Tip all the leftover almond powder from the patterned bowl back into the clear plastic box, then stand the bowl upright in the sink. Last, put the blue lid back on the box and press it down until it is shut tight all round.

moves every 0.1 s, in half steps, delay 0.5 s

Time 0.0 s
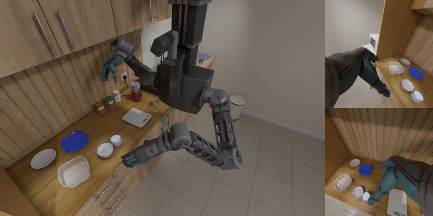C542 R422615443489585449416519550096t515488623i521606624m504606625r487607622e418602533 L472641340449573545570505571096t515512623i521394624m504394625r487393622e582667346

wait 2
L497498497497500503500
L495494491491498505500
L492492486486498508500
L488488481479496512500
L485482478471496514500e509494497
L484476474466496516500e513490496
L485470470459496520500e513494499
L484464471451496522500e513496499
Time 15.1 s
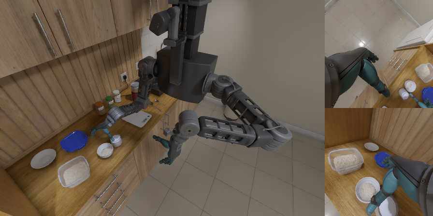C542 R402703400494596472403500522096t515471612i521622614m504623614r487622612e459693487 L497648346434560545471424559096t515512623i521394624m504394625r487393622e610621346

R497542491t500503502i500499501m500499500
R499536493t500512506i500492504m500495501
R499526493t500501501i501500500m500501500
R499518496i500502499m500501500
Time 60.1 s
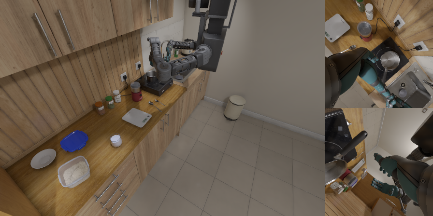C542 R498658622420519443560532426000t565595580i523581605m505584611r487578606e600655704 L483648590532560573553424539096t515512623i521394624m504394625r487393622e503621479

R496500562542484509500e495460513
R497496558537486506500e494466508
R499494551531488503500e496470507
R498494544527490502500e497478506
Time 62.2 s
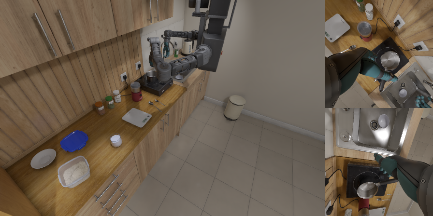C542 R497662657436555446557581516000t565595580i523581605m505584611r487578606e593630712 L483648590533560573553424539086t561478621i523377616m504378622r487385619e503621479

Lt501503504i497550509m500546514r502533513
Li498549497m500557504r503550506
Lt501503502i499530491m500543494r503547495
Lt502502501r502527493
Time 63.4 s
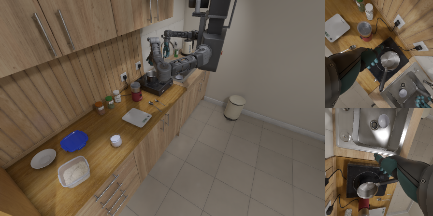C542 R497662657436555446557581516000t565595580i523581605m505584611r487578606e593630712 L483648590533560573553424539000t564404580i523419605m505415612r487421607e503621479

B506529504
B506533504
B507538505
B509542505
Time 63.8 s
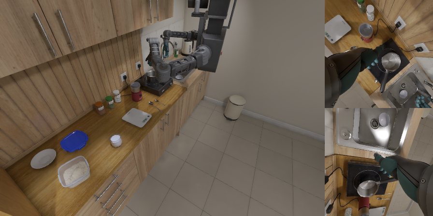C542 R494662654437555446557581516000t565595580i523581605m505584611r487578606e591630710 L481648586532560573553424539000t564404580i523419605m505415611r487422606e502621476

B510546506
B510550507
B511554508
B513558508
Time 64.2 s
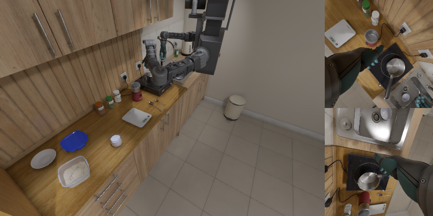C542 R486662641437555445556581517000t565595580i523581605m505584611r487578606e583630699 L474648574531560574552424539000t565404580i523419605m505415611r487422606e496621465

B514561508
B515563508
B516565509
B516567509
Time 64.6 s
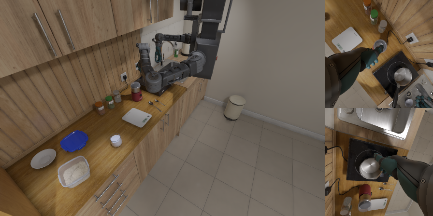C542 R474662621438555444556581518000t565595580i523581605m505584611r487578606e570630682 L463648553530560574551424540000t565404580i523419605m505415611r487422606e487621446

B517569509
B518570509
B519571510
B520572510
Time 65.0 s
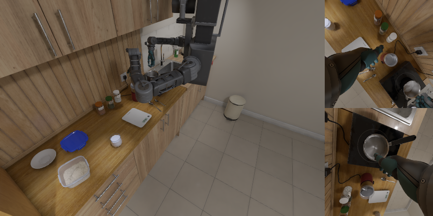C542 R457662595440555442556581519000t565595580i523581605m505584611r487578606e552630659 L447648527528560575550424542000t565404580i523419605m505415611r487422606e475621421

B520571510
B521571509
B521570509
B521569509
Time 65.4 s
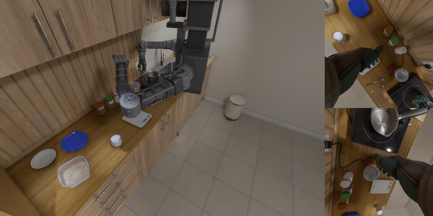C542 R438662565441555441555581521000t565595580i523581605m505584611r487578606e532630632 L431648497526560576549424543000t565404580i523419605m505415611r487422606e462621392

B521567509
B521565509
B521563509
B521560509
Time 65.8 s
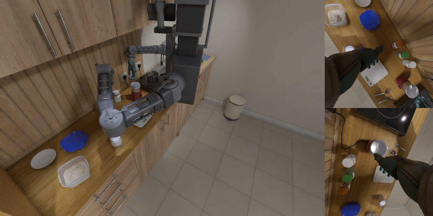C542 R419662534443555439554581522000t565595580i523581605m505584611r487578606e510630604 L413648466524560577548424544000t565404580i523419605m505415611r487422606e447621361

B520557508
B519554507
B518550507
B517547507
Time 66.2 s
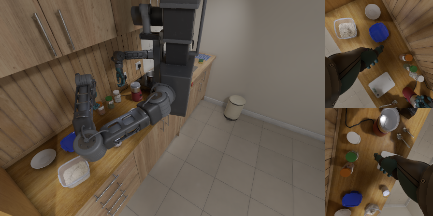C542 R400662504445555437554581524000t565595580i523581605m505584611r487578606e490630576 L397648436522560577547424546000t565404580i523419605m505415611r487422606e434621333

B516543506
B515538505
B513534505
B511530504
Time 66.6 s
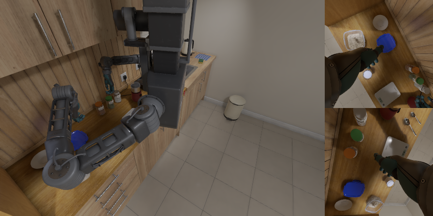C542 R385662479446555436553581525000t565595580i523581605m505584611r487578606e473630553 L383648411520560578545424547000t565404580i523419605m505415611r487422606e422621308

B510525503
B508519503
B505515502
B504510501
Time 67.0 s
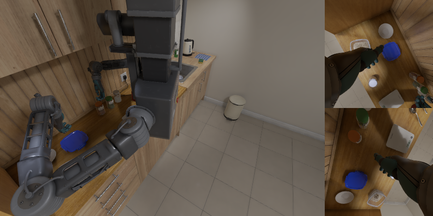C542 R373662461448555435553581526000t565595580i523581605m505584611r487578606e459630535 L373648393518560578545424548000t565404580i523419605m505415611r487422606e413621289

B503505501
hold
hold
hold
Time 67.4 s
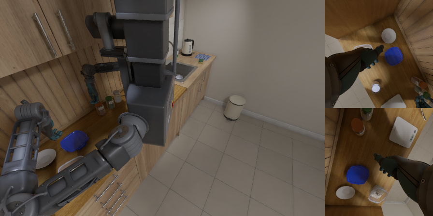C542 R367662450448555435552581527000t565595580i523581605m505584611r487578606e451630525 L367648382517560578544424548000t565404580i523419605m505415611r487422606e408621278

hold
hold
hold
R500506500 L500506500
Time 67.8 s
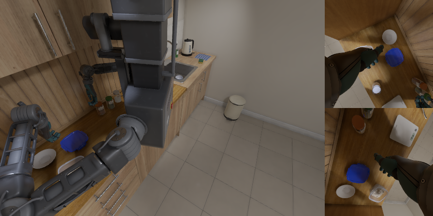C542 R366662448448555434552581527000t565595580i523581605m505584611r487578606e449630522 L366648380517560578544424548000t565404580i523419605m505415611r487422606e407621275

R500520500e500518500 L500520500e500518500
R500536500e500536500 L500536500e500536500
R500542500e500544500 L500542500e500544500
R500538500e500540500 L500538500e500540500
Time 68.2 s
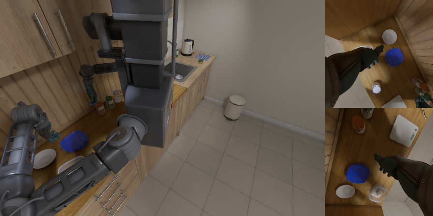C542 R366662449448555434552581527000t565595580i523581605m505584611r487578606e449630522 L366648380517560578544424548000t565404580i523419605m505415611r487422606e407621275

R500526500e500530500 L500526500e500530500
R500510500 L500510500
hold
hold
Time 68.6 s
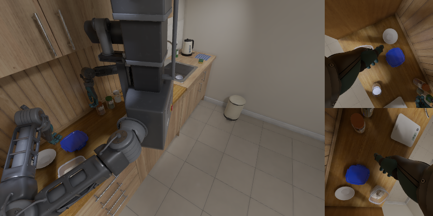C542 R366668448448555434552581527000t565595580i523581605m505584611r487578606e450634522 L366654380517560578544424548000t565404580i523419605m505415611r487422606e407625275

hold
hold
R494508497504498499500 L490512507497500500500
R487518493507496499500 L477526514493502498500
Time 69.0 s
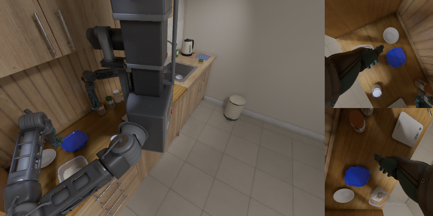C542 R366672448448555434552581527000t565595580i523581605m505584611r487578606e449640522 L366658380517560578544424548000t565404580i523419605m505415611r487422606e407631275

R478532488511492497500 L460544525487502498500
R471544484517490495500 L448560533483502500500
R465548481520488495500 L443570538480504500500
R466550480521488493500 L440572538480504500500
R466552480521488493500 L438570540482504498500
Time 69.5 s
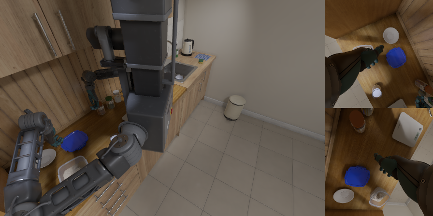C542 R365673448449556435553580528000t565595580i523581605m505584611r487578606e449640521 L365659381517561578544425549000t565404580i523419605m505415611r487422606e406631276

R465552481521490496500 L440570538480504500500
R465550481521490496500 L440572538480502500500
R466550480520488495500 L440572538480502500500
R465550478520488495500 L438570540480504500500
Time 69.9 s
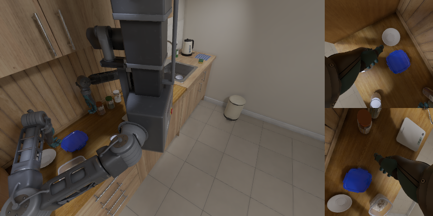C542 R360682445456565438552575541000t565595580i523581605m505584611r487578606e440642515 L355672387520569569544430556000t565404580i523419605m505415611r487422606e398635288

R466552480520490495500 L438570540482504501500
R471554481518490496500 L446572536483502500500
R476556484514492497500 L456572529486502500500
R486562491510496499500 L473572518491500503500
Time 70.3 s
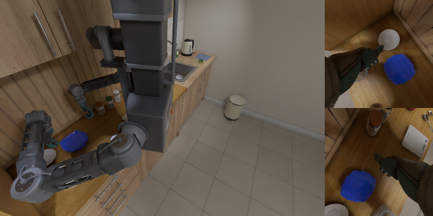C542 R352694441464576446551565557000t565595580i523581605m505584611r487578606e429644504 L342688395524578558545438564000t565404580i523419605m505415611r487422606e390638306

R494564497 L487568507497500503500
R500554497 L496554501499500501500
R499534499500500500500 L497536500
R499516501 L499518501
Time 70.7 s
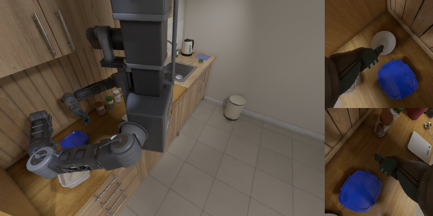C542 R346705437471584455548554569000t565595580i523581605m505584611r487578606e420645491 L329704402527585546546447571000t565404580i523419605m505415611r487422606e387640329

hold
hold
hold
R499514499500498500500 L501514501
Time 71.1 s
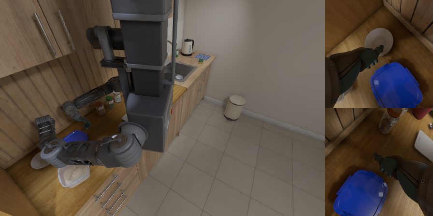C542 R344718435473587458547550573000t565595580i523581605m505584611r487578606e419649485 L326718404528586542547450573000t565404580i523419605m505415611r487422606e389645340

R500532497500496500500 L503532503500502500500
R502544496500496500500 L506544506500504500500
R500544497500496500500 L507546507500504500500
R500534497500496500500 L504538504
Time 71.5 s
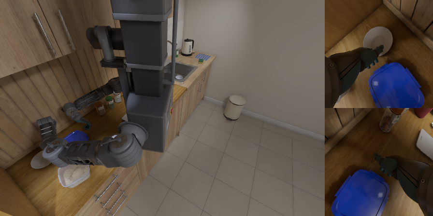C542 R344720436473587458547550573000t565595580i523581605m505584611r487578606e419650484 L326720404527587542547450573000t565404580i523419605m505415611r487422606e389646341

R499524499 L501524501500502500500
R500518500 L500516500
R500514500 L499514501
R501514499 L500512500
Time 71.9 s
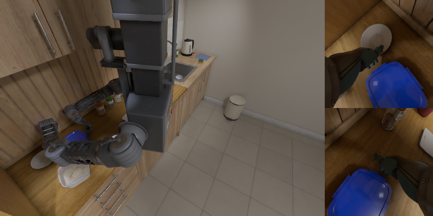C542 R343726435474587457545550574000t565595580i523581605m505584611r487578606e419652483 L326726405528587542548450572000t565404580i523419605m505415611r487422606e390648343

R500516497 L501510499
hold
Rm501503502
Rm502503503
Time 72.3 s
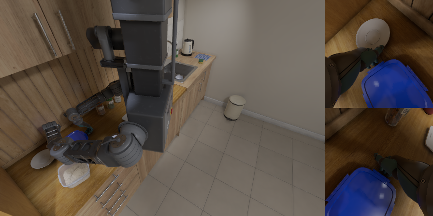C542 R343732435475587457544550575000t565595580i523581605m505584611r487578606e419655480 L327732406529586541549450571000t565404580i523419605m505415611r487422606e392651346

L501506499
Rm502504503
hold
Rm502504503 Lm501498501
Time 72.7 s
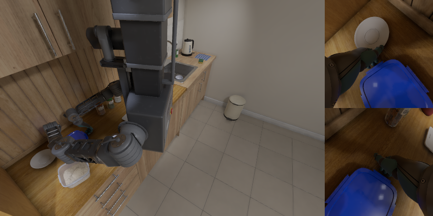C542 R343732435476588459545548575000t565595580i523581605m504582609r487578606e418655479 L326734406528587541549451572000t565404580i523420605m504417611r487422606e392651348

R500508494 L501502501m501497501
R499504493 L500500503
R495498491 L498496507
R493494490 L497494508m501498500
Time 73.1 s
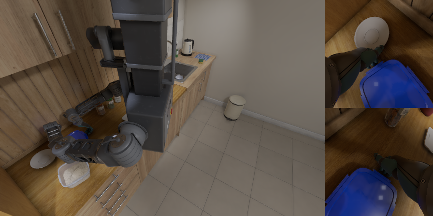C542 R343732435476588459545547575000t565595580i523581605m504583610r487578606e418655479 L326734406528587540549451572000t565404580i523420605m504417611r487422606e392651348

R492494489 L498494510m501499500
R492494489m500499499 L501496510
R492496489m499498498 L505498511m500501500
R492496489 L508498511i500501500
R495492491 L508494511r500503499
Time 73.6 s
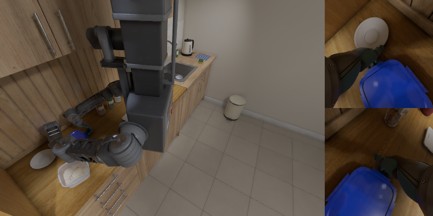C542 R343732434476588459545548575000t565595580i523581605m506586613r487578606e418654478 L326733407528587540549451572000t565404580i523419605m505415611r487422606e393651349

R496484490i500497500m499499499r501496500 L507486510i500504500m499501500
R497466489m499498499r501495500 L510470507m499502499r500505499
R499448484i501496499 L513452502i500505500
R502428476r501494500 L514432495i499506500r500506499
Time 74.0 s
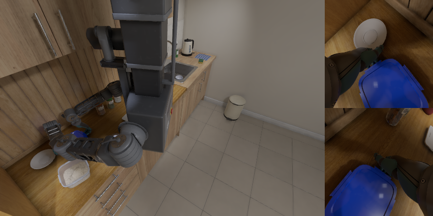C542 R342731432475587457544549575000t565595580i523582605m506585612r486580606e417654477 L326732408528587541549450572000t565404580i523417605m506414611r487419606e393651351

R506418469i500495499m500498500 L519420488m500502500
R509418461i500495499r501493500 L524424479i499506500r500506499
R518432449499502501500 L529436472501504499500i500506500
R531456429499506501500i500495499r500492500 L536458454501508499500r500506499
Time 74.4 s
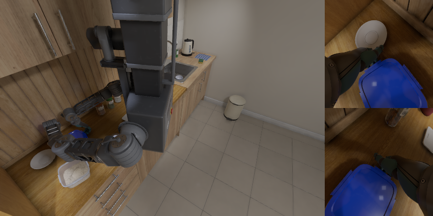C542 R342728432475587458545549575000t565595580i523583605m505585611r486582606e417653478 L326729408528587541549451572000t565404580i523417605m505415611r487419606e392649348

R540478409499510501500 L544482436502512496500
R545492396499512501500r500492500 L550496425502514496500r500506499
R547496393499514501500r501492499 L551502423502514496500
R547496393499514501500 L551504423500514497500
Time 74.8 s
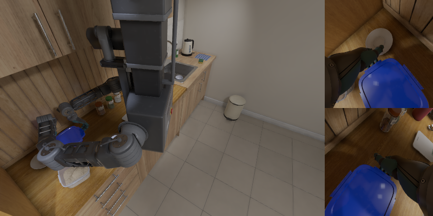C542 R344712427475587458544549575000t565595580i523582605m504584611r487581606e416647481 L328713403527587541549451572000t565404580i523418605m505416611r487420606e388643334

R546498395499514501500i499495499r501491499 L553504422501514499500i500506499r500507499
R546498395499514501500m501500500 L553504422503514497500
R547498393499514501500 L553504422502514496500
R546498395497514503500i500495499 L553504422500514497500
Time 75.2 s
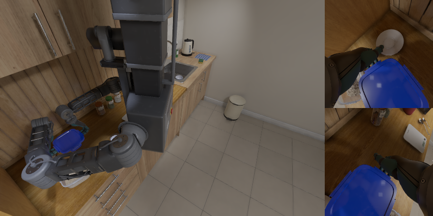C542 R353706411472587460549549572000t565595580i523581605m505584611r487580606e414646476 L335707388530587539554451568000t565404580i523419605m505416611r487421606e389640314

R545500396497514503500m500501500r501491499e490492426 L554504420500514497500r500507498
R545500396499514501500 L554504420502514496500
R542498402499512501500 L551504426502512496500m500499500
R533498421499510501500 L542504443500510497500
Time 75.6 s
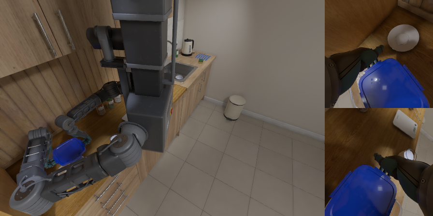C542 R364706391469587463556549567000t565595580i523581605m505583611r487580606e412649465 L344707369533587536561451563000t565404580i523419605m505417611r487421606e396639294

R518498447499508501500r500491499 L533506465500508497500
R505498473 L523504486i500505500
Lr500507499
R492500494i500496499
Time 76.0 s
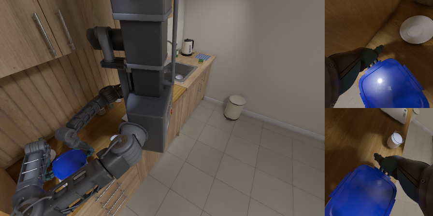C542 R375706370465587465562549561000t565595580i523580605m505584611r487579606e411649450 L354707350537587532566451556000t565404580i523420604m505417611r487421605e407637277

Rr501492499 Li500505500
Ri500497499
Lr501507500
R490500498 L510506510i500504500
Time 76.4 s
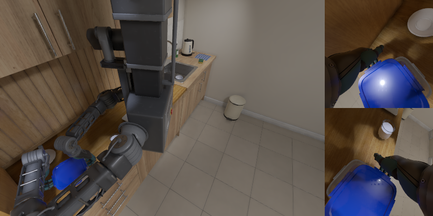C542 R381706358464587467565549558000t565595580i523580605m505584611r486578606e412649440 L359707340539587530569451553000t565404580i523420604m505416611r487422605e414635269

R486504505503502503500 L505512517503500497500
R480508514504502502500 L500518523506498497500r500507499
R474512519507502502500 L494522531509498497500
R471514522508502500500 L491524534511500497500
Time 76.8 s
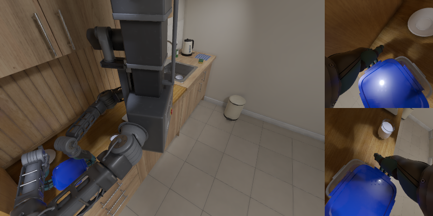C542 R381706358464587467565549558000t565595580i523580605m505584611r486578606e412649440 L359707340539587530569451553000t565404580i523420605m505416611r487421605e414635269

R476516518508500500500 L495526530509500497500
R480518511i500498500 L502526523506498497500r500508498
R486518505r501493499 L507524516
R490516501 L510522513
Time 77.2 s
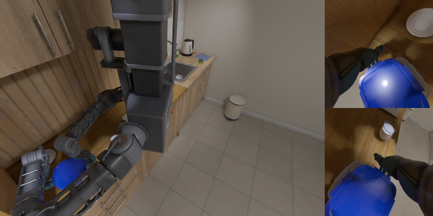C542 R380708360464588469565548559000t565595580i523580604m505584611r487578606e412649440 L357709342539586532569449552000t565404580i523420605m505416611r487421606e413636270

R493510504 L511516517
R494506508 L512508521
R493504510 L512504521
R493502507497502503500 L512504519499500499500
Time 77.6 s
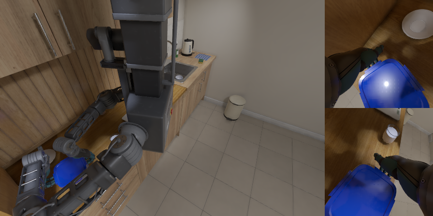C542 R377711364465590473565544562000t565595580i523580605m505584611r487578606e412649440 L354714346539584537568446550000t565404580i523420605m505416611r487421606e411639273

R493506504493502501500r501492499 L512506516494500497500
R493510504490502501500 L512508516493500498500
R493510501491502503500 L512508513493500498500
R492508497493502504500 L511510509494500500500
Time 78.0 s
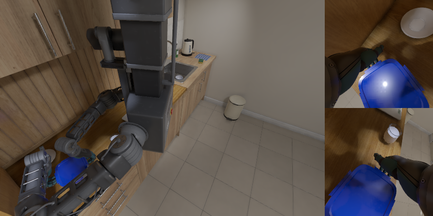C542 R377713366465590473565544562000t565595580i523580605m505584611r487579606e412650441 L355716348539584537568446550000t565404580i523420605m505416611r487421606e410640274

R492506494i499498499
R492504494 L511508506500500497500
hold
Li500503500
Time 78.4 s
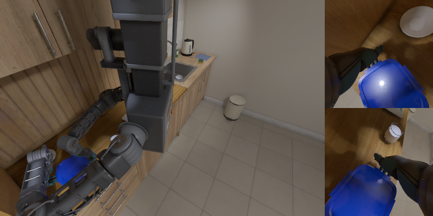C542 R377715368465588469565547560000t565595580i523580605m505584611r487579606e412652445 L355717350539586533569449552000t565404580i523420605m505416611r487422605e408641276

Ri500498500 Li500502500r500506500
hold
R493500496r501493500 L511506506
R497498500 L508504503r500505500
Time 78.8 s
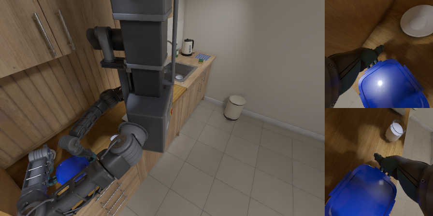C542 R377716367464587467564549559000t565595580i523580604m505584611r487578605e413653447 L354717349539587531569450553000t565404580i523421605m505416611r487422605e407641277

R503498506499504501500 L501502499i500501500
R508500511497504503500 L496498496
R512504516494502506500i500501500r500496500 L489494494r500503500
R508520520488504514500r499500500 L486486497500500497500i500498500r500501500
R498536518483504519500i501502500r499505500 L489482505503500494500r500496501
R484532507486504517500r499506500 L494488508r500495501
R475518491491506511500 L500494506
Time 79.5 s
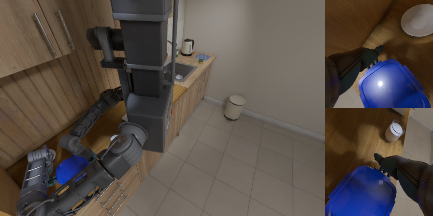C542 R377716368463587467564550558000t565595580i523578604m505584611r488574606e413653448 L354717349540586531569450552000t565404580i523422605m505416611r487425605e407641277

R474508481 L506496503r500498500
R478502483 L510500507
R483500488 L513504510
R486500488 L513504510
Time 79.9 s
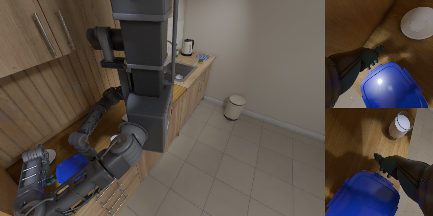C542 R377721372454579460560561551000t565595580i523580604m505584611r487575605e414656457 L352715349542585532567447552000t565404580i523420605m505416611r487425606e407640278

R486498488 L514506509
R485498487499500501500 L517508512
R483498486i499498501r501496501 L520512515m500502500
R483498486m499497500r501494501 L521512516i500503501m500504500r500504500
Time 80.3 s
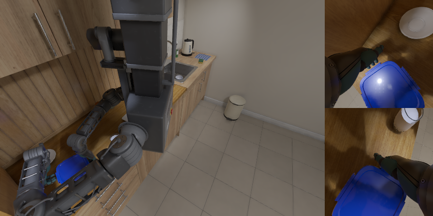C542 R372722368450576459559565549000t565595580i524580604m505584611r487578605e414657455 L353714350542585532567447552000t565404580i523420605m505416611r487422606e406640278

Ri499495501r501492501 Lr500506500
R483498488m499495501r501491500 Li500506501m500506500r501508500
Ri500493500m500494500r501489500 Li500507500r501509499
Ri500492500m500493500r501488500 Lm501507500r501510499
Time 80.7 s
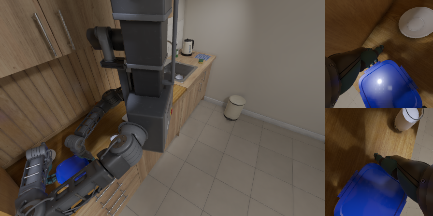C542 R371723367451577459559563550000t565595580i524583604m505587611r486583605e414656452 L354714351541586532568448552000t565404580i523417604m505413611r486418606e406640278

Ri500491500r501487499 Li500508500r500510499
Ri500493499m500494500 Lm501508501r500507499
Rr500489498 Lr500506500
Rt499499502r500489497 Lm500509502
